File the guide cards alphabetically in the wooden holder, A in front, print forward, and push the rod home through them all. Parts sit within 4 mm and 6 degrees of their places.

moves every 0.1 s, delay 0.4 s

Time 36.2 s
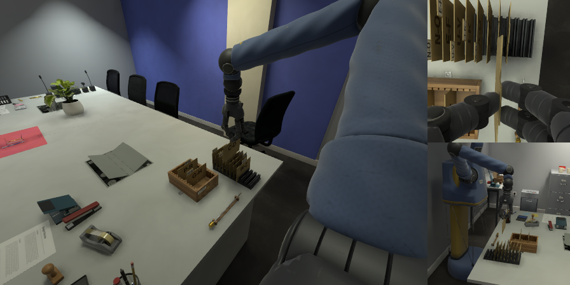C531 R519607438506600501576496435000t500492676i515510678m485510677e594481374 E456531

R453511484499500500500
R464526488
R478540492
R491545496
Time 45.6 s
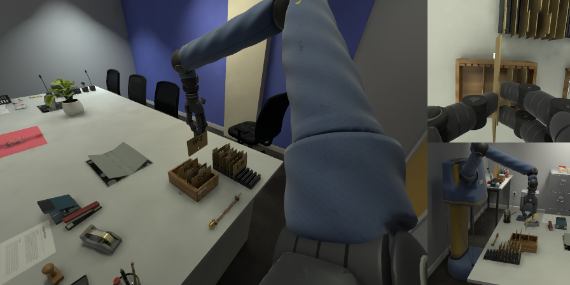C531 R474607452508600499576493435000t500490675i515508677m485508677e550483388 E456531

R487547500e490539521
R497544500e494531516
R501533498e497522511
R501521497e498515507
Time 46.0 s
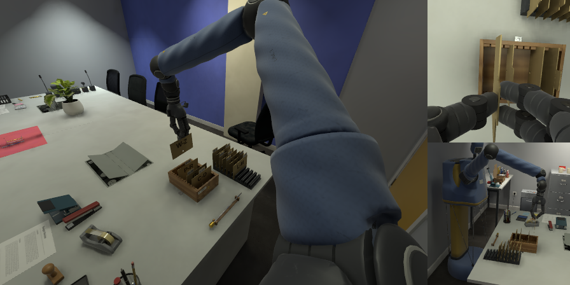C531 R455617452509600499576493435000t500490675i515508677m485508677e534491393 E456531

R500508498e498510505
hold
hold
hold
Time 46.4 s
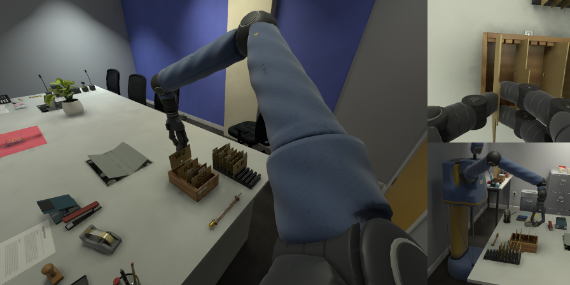C531 R454632452508600499576494435000t500490675i515508677m485508677e532499396 E456531

R501502499500500499500
R501507499
R499508499
R499507498
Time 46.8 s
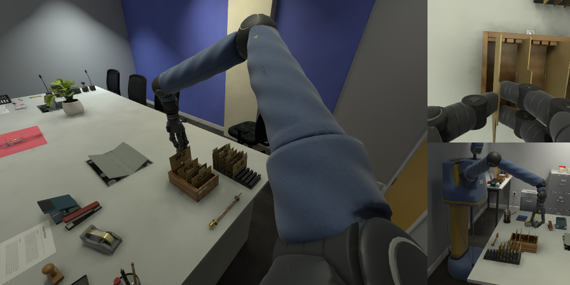C531 R454633452508600500576494435000t500490675i515508677m485508677e533500397 E456531

R500507498499500500500
R502509499498500501500m500478488
R502512501498500502500
R503515502498500502500
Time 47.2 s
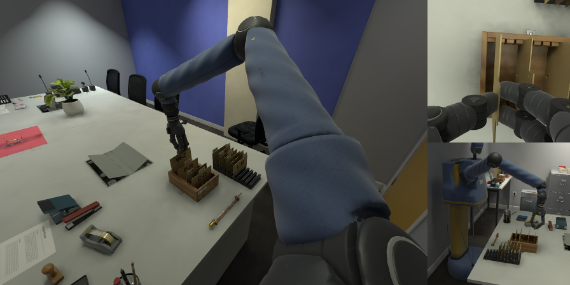C531 R454636452509600500576493435000t500490675i515508677m485508677e531502398 E456531

R502516502498500502500
R501516500
R500513499
R500508499500500501500
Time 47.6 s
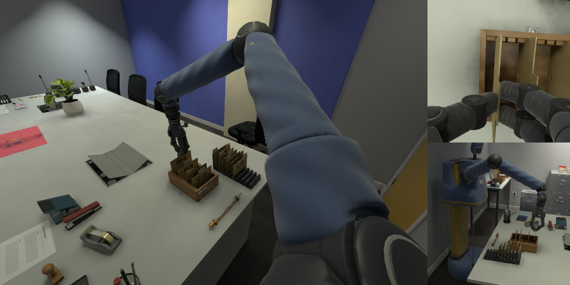C531 R455642453507600496576492435000t500490675i515508677m485508677e531505399 E456531

hold
hold
R500498498
hold
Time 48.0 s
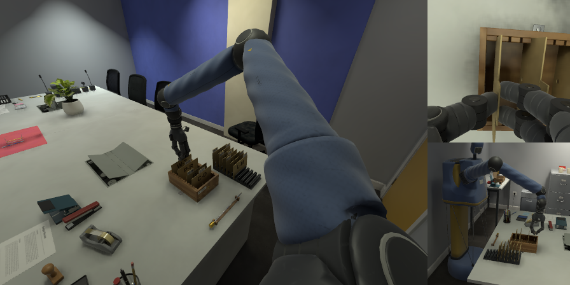C531 R455648454506600495576492435000t500490675i515508677m485508677e531509401 E456531

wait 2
Rt500513494i500489496m500488495
R500497499t500499500i500499500m500499500
R500493499t500499500i500501500m500501500
R501488499t500498500i500503500m500503500e500502501
R502479498t500497499i500504499m500504499
R506472499501500500500t500492500i500510500m500510500
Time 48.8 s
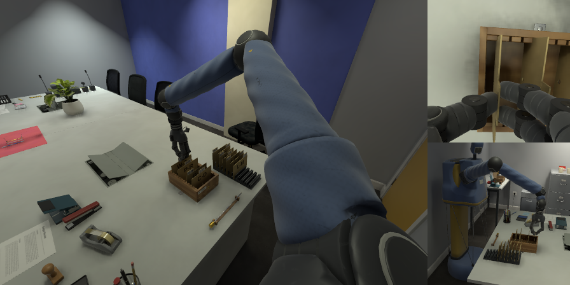C531 R455648454505600495576493435000t500489675i515508677m485508678e532509401 E456531

R523472501t500491500m500510500
R543479503501500501500t500494501
R555489505i500504501
R558495506e548504498
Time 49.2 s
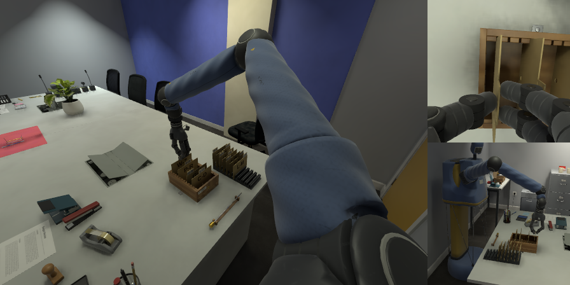C531 R455644454505600495576493435002t500486676i515511677m485511678e533508400 E456531

R557498506501500500500e546508498
R557499506501500500500
R557498505501500500500
R557498505501500500500
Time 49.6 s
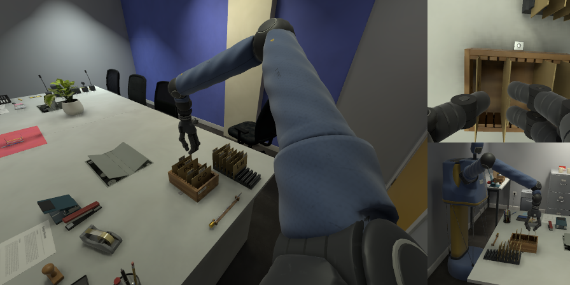C531 R473636456503600496576495435019t500478676i515520678m485520678e554503398 E456531

R557497505
R558498506501500500500e544513491
R558498506
R558499505501500500500
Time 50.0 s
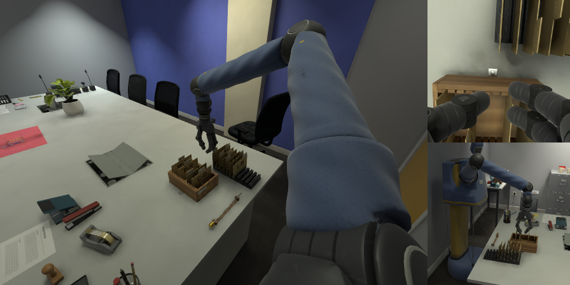C531 R496636459502600498576497435019t500478676i515520678m485521678e574504394 E456531

R557497505501500500500
R557498505
R557503506501500500500
R552510505e533525490
